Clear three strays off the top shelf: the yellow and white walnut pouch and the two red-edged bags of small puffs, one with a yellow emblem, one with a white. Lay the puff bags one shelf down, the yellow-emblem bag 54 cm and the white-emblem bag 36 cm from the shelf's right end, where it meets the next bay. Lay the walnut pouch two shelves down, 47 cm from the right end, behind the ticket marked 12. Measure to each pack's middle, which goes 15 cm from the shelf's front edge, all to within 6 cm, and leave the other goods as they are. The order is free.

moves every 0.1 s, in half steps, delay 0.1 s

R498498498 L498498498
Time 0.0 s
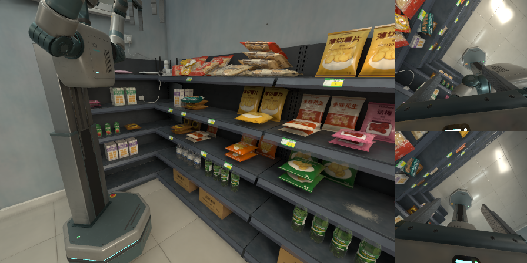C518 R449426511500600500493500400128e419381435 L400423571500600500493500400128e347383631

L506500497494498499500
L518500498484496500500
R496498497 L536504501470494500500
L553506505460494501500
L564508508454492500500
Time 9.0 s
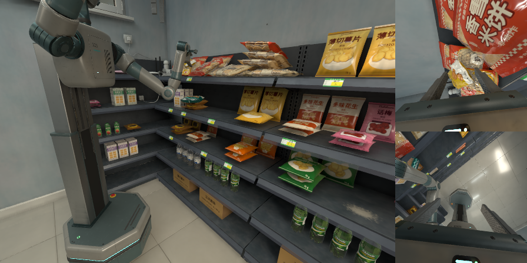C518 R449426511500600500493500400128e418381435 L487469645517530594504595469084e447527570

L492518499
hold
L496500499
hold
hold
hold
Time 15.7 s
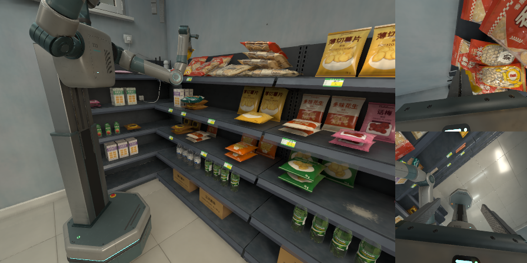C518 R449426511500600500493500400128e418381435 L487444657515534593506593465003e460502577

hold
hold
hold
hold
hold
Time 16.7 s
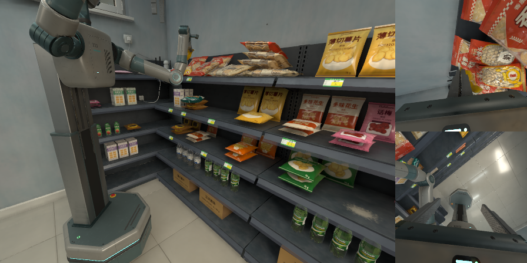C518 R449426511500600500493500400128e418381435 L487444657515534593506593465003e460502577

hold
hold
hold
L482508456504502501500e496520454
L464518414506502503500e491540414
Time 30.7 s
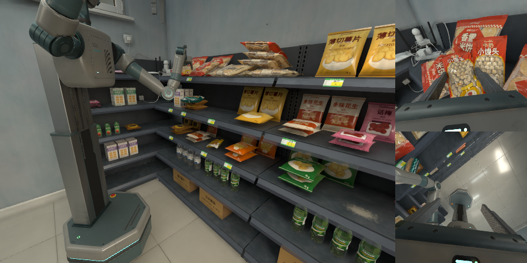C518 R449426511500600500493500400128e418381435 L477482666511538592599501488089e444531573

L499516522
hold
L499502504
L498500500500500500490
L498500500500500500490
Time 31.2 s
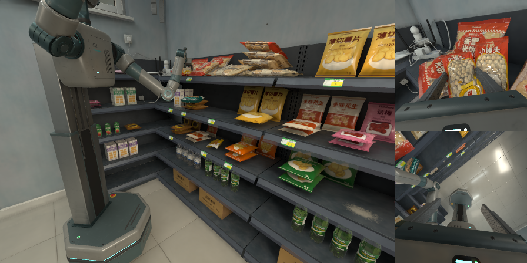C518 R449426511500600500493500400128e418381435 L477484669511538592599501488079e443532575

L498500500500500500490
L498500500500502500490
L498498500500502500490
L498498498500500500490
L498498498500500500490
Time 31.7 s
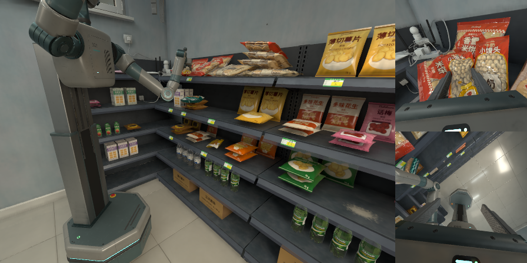C518 R449426511500600500493500400128e418381435 L477484669511538592599502487061e443532575

L498498498500500500490
L498498498500500500490
L498498500500500500490
L498498500500500498490
L498498500500500498490
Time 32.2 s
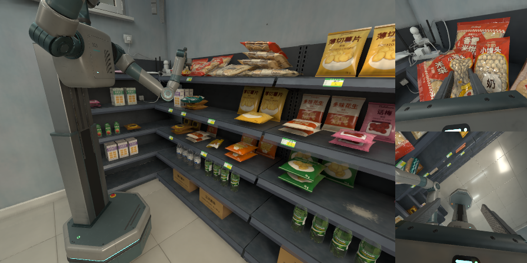C518 R449426511500600500493500400128e418381435 L477484669511538592599502488035e443532575

L496498501500500500490
L496498499500500500490
L496500499500500500493
hold
L498500500
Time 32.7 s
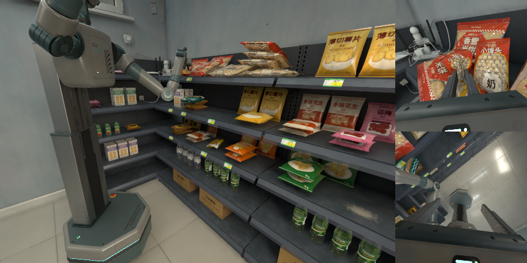C518 R449426511500600500493500400128e418381435 L477484669511538592599501487023e443532575

L498498500
L498498500500500500490
L498498500500500500490
L498498500500500500506
hold
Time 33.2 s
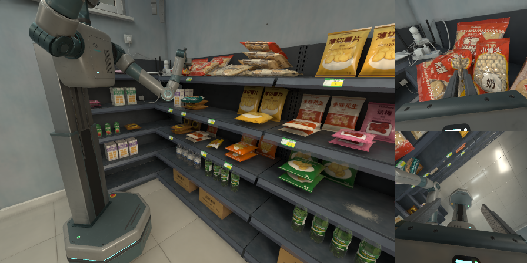C518 R449426511500600500493500400128e418381435 L477484669511538592599501487019e443532575

hold
L498498498
hold
L496486499
L496466499
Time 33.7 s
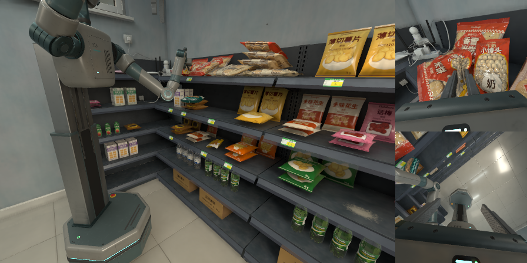C518 R449426511500600500493500400128e418381435 L477484669511538592599502487024e443532575

L494438497
L491414495
L487400492
L482400486
L484420486
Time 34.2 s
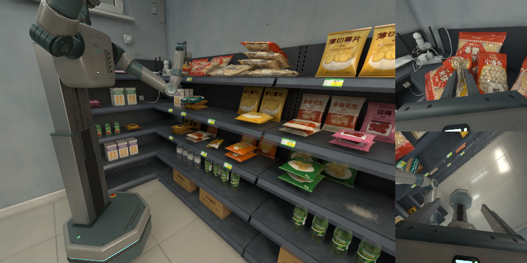C518 R449426511500600500493500400128e418381435 L476471669511538592599502487023e449524576

L488450487
hold
L496490497
hold
hold
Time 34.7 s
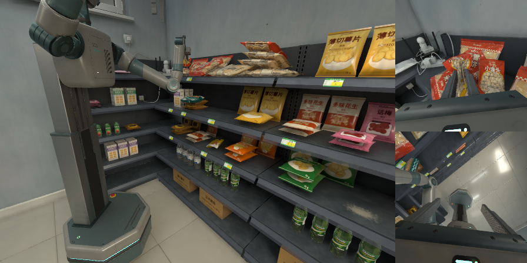C518 R449426511500600500493500400128e418381435 L475463667511538592599502487023e453516577

hold
hold
hold
L497496494
hold
hold
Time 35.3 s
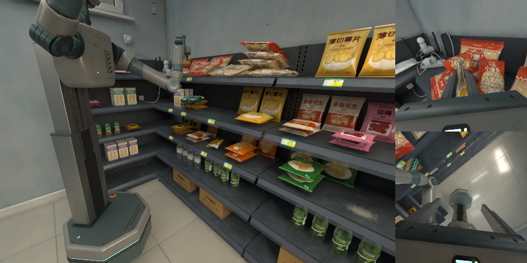C518 R449426511500600500493500400128e418381435 L475463667511538592599502487023e453516577

hold
hold
hold
hold
hold
hold
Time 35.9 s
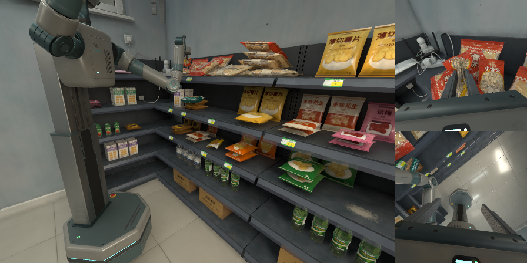C518 R449426511500600500493500400128e418381435 L475463667511538592599502487023e454516577

hold
hold
hold
hold
hold
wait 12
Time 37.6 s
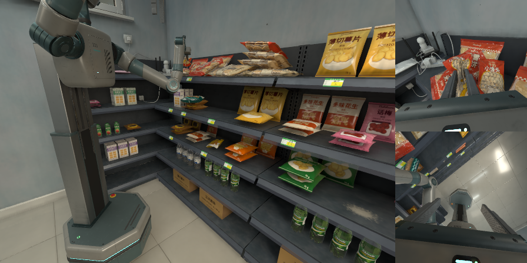C518 R449426511500600500493500400128e418381435 L475463667511538592599502487023e454516577

hold
hold
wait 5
L481496462501502508500e494512489
L466498426502506514500e495518462
L452502393503508520500e497518414
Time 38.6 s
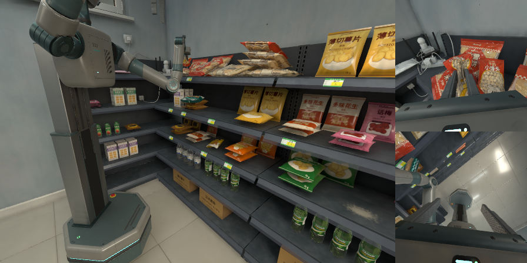C518 R449426511500600500493500400128e418381435 L473463663511538592599505486023e453517575

L443506376503508524500e496518394
L442510367503508524500e491518368
L439516363503508524500e479522360
L440524365503506522500e468526363
L442532367503506520500e453538375
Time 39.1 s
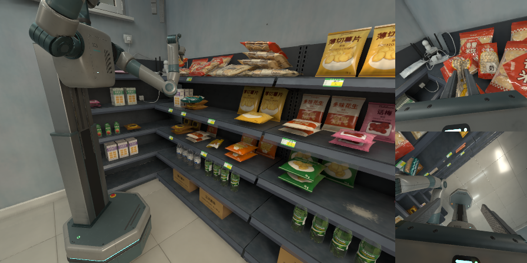C518 R449426511500600500493500400128e418381435 L463466637512537592596520480023e451521550

L446540368502504518500e443552403
L448550370502504514500e430562414
L455562373501504510500e414574417
L462574378501504506500e403586440
L475590386500506500500e392598474
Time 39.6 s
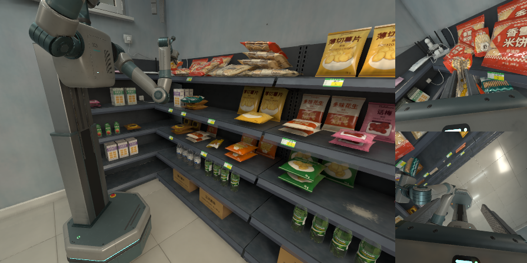C518 R449426511500600500493500400128e418381435 L454477611512537592593529476023e436534532

L484602397501506494500e386606507
L498616411499508490500e383608532
L512622422498510488500e384600552
L527626428497514490500e389588557
L539628430495520495500e394574552
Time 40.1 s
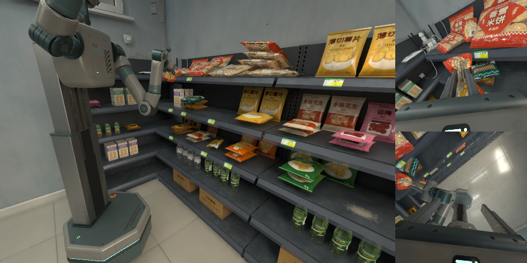C518 R449426511500600500493500400128e418381435 L454496594519535592593524472023e418551535

L556626432494528501500e410558550
L570620434493534505500e425544540
L589610442491540509500e438530518
L605602454490544513500e457518508
L619592470486544514500e478508499
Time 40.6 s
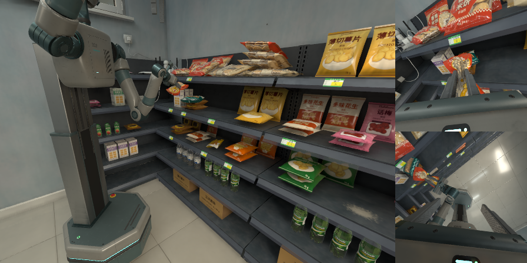C518 R449426511500600500493500400128e418381435 L470522581538540583583525450023e398563544

L629582487483542512500e500500502
L634572508479538507500e519494504
L634562524478532503500e535490520
L633556541475526497500e547486534
L630552551475520495500e553484547
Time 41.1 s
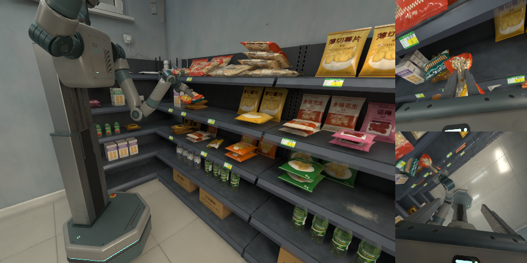C518 R449426511500600500493500400128e419381435 L494536581553551568568523430023e399563544

L627552558475516493500e553482551
L621554563475512491500e554482555
L616560565475510493500e550482554
L605566565477508493500e545482552
L589566559481504494500e536482546
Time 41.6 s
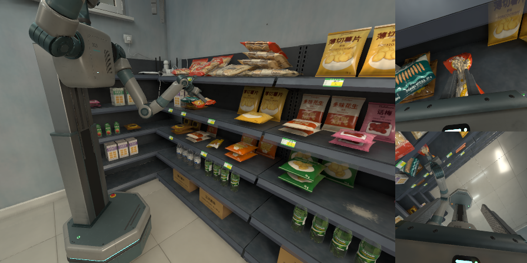C518 R449426511500600500493500400128e418381435 L521549594561560552561507421023e411559556

L569566549486502498500
L549558536488502500500
L532548526
L516532516
hold
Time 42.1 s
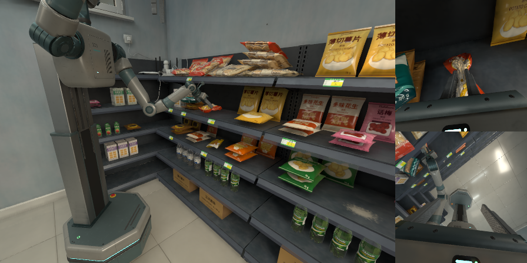C518 R449426511500600500493500400128e418381435 L531561602562563547560500420023e414557561

hold
hold
hold
hold
hold
L500496502
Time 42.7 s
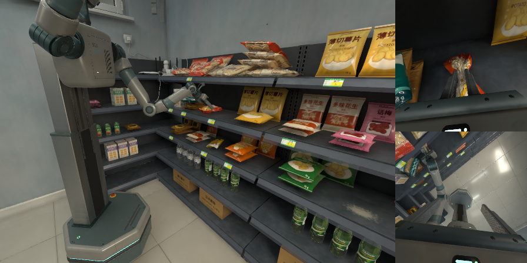C518 R449426511500600500493500400128e418381435 L531562602562563547560500420023e414557562

hold
hold
hold
hold
L498498498500500500540
L498498498500500500540
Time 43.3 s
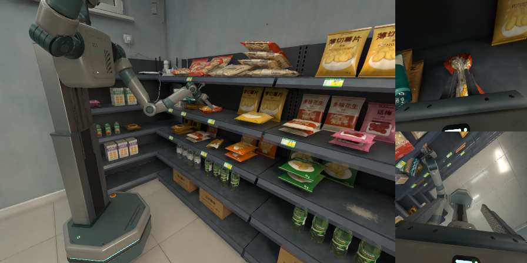C518 R449426511500600500493500400128e418381435 L532562603562563547560500420023e415557562

L498498498500500500540
L498496498500500500540
L498496498500500500540
L498496498500500500520
hold
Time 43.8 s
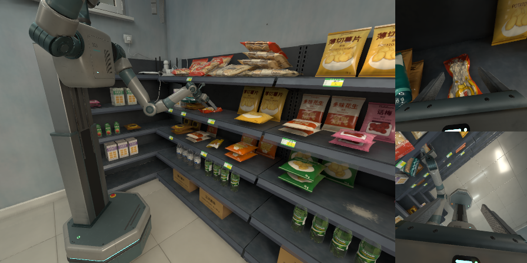C518 R449426511500600500493500400128e418381435 L532562603562563546560500420116e415557562

hold
hold
hold
L496478497503500496491
L489456491507500489481
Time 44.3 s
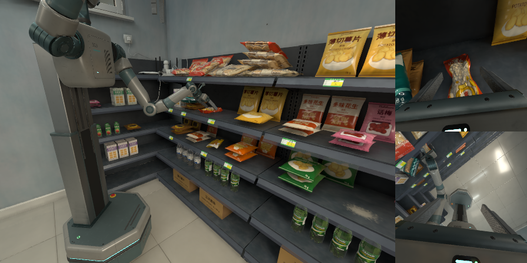C518 R449426511500600500493500400128e418381435 L532561602562563547560500420111e415557562

L473432481510498485500
L454418472514496482491
L426414461514492484500
L404414458515486488500
L386418461513482492500e461516447
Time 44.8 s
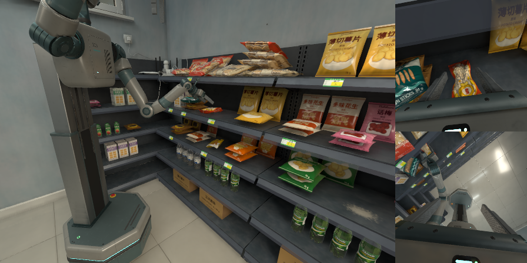C518 R449426511500600500493500400128e418381435 L522546597566552554563501422088e408561556

L378416466511476494500e466510444
L377414474512474496500
L379406484512474498500
L388396493512478498500
L397386502512480496500
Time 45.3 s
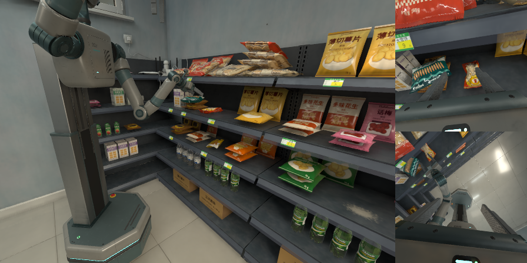C518 R449426511500600500493500400128e418381435 L499528592558545567574505433088e403562546

L409376512512484496500e542476482
L420372523512486496500e562468494
L432368537509486495500e581456505
L445368554507486495500e594444492
L459374572505486495500e604430490
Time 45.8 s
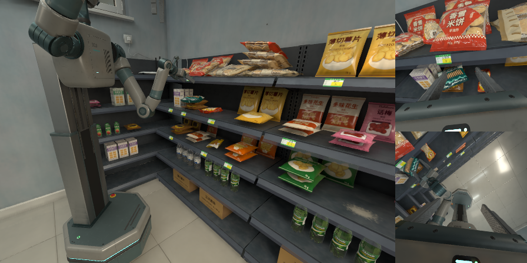C518 R449426511500600500493500400128e419381435 L483503597553539575580506440088e415555544

L473384588504486497500e607424502
L487396603504488501500e604418508
L499406615507492505500e599420533
L510416624507496507500e590420538
L517422627507498507500e581424550
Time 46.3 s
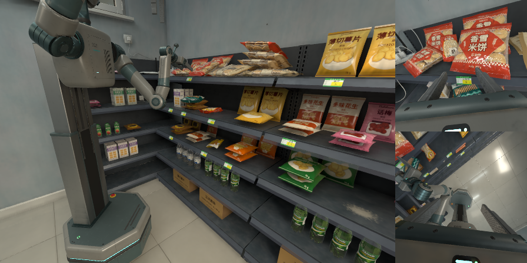C518 R449426511500600500493500400128e418381435 L481483617547537580584510446088e436539547

L523430628507500509500e571428567
L527436630507500509500
L532444633508502511500
L536450632507502509500
L536464618507502507500
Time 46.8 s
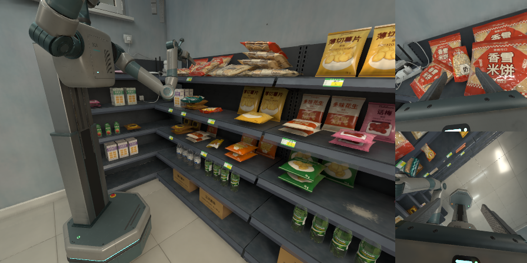C518 R449426511500600500493500400128e418381435 L488470644545537581583518446088e449525563

L535476598
L525488563
L514492530502502500500
hold
hold
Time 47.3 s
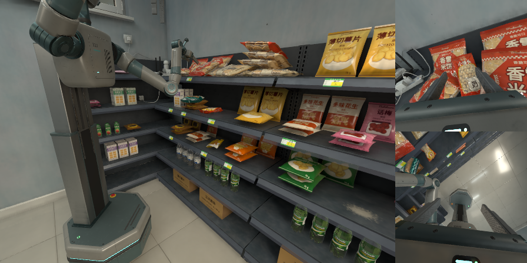C518 R449426511500600500493500400128e418381435 L492468657545536582582520446088e451521573

L498496498
hold
L503504506
L513516519500502500500
L525530533
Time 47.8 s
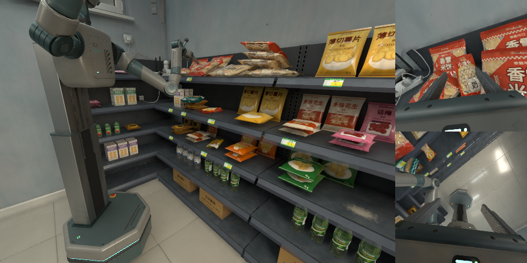C518 R449426511500600500493500400128e418381435 L493469658545536582582520446088e450522573

L532540544
L534544546
L530540542
L525532537500502498500
L520524530
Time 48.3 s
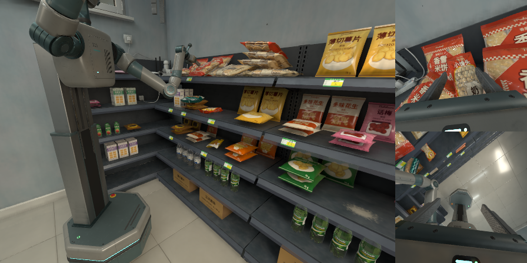C518 R449426511500600500493500400128e418381435 L500477668546536581581520445088e447526577

L515518520
hold
L503504504500500500500
hold
L498498498500500500460
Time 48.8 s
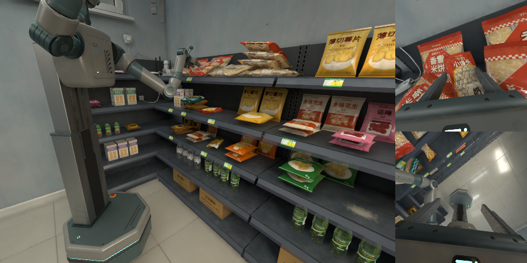C518 R449426511500600500493500400128e418381435 L502480670546536581581520445088e446527578

L496496499500500500460
L496496499500500500460
L496496499500500500490
L496496499500498500490
L496496499500498500490
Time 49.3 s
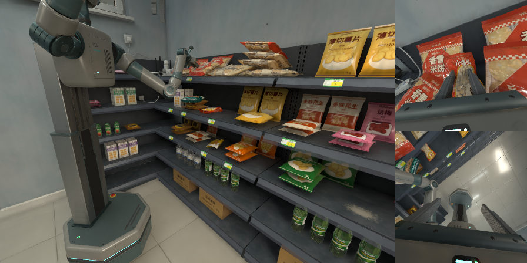C518 R449426511500600500493500400128e418381435 L502480670546537581581520444030e446527578

L498498498500500500490
L498498498500500500490
hold
hold
hold
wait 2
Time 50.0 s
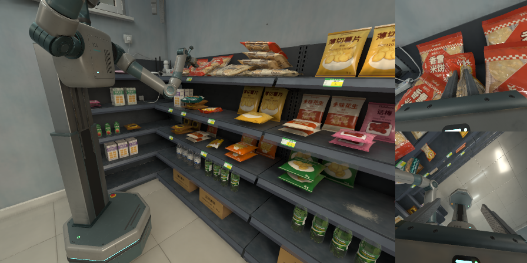C518 R449426511500600500493500400128e418381435 L502480670546537581581519445021e447526578

hold
L496478499
L496456497
L493426495
L489406493
L485396490
L482404486
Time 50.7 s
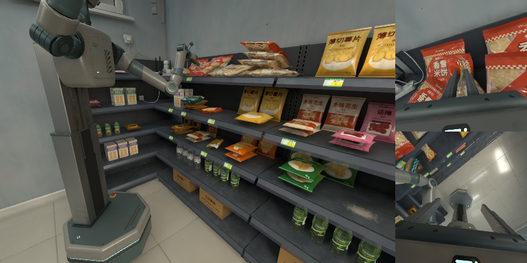C518 R449426511500600500493500400128e418381435 L502471670546537581581520445021e451520580

L486432486
hold
hold
hold
L496494499
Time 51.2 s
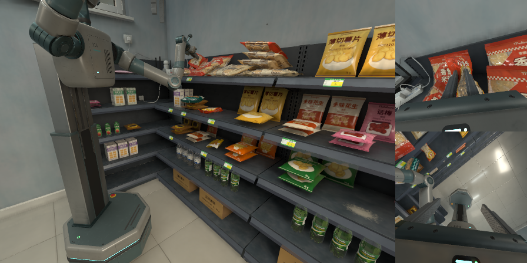C518 R449426511500600500493500400128e418381435 L500459668546537581581520445021e456510581

hold
hold
hold
hold
L475500463500496502500
L452502430501492504500
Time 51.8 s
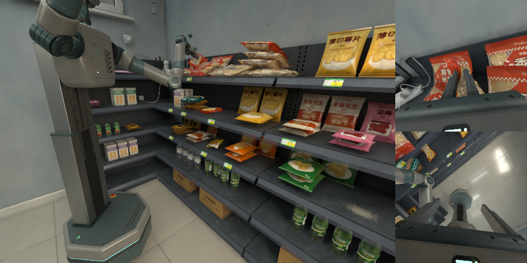C518 R449426511500600500493500400128e418381435 L500458668546537581581520445021e456510581

L434506398501488506500
L426508385501486506500
L421512377501486506500e494526394
L419516376501486506500e490524376
L419522376501486506500e484520349
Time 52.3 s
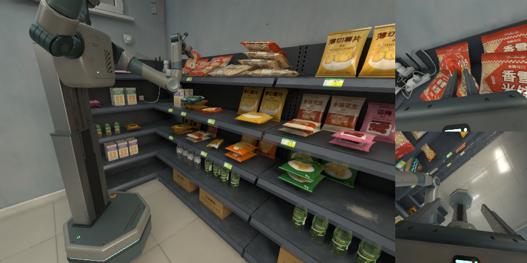C518 R449426511500600500493500400128e418381434 L487460648538537584584523451021e455515569

L421526373501486508500e473524354
L423532373501488508500
L425536375501488506500e451544391
L429544376503490504503e438562415
L433552378503490504500e427570421
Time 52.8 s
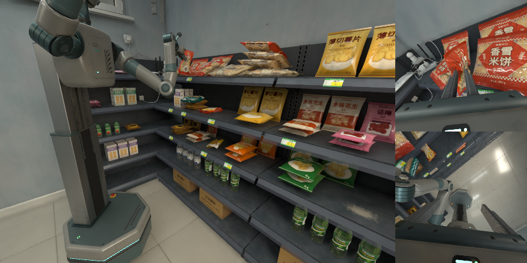C518 R449426511500600500493500400128e418381435 L473466623530538588587527458020e449521543

L442564381e413578421
L450574386502494500500e404586444
L461586390502498498500e398598477
L472598397501500496500e397604516
L488608407499504496500e396604540
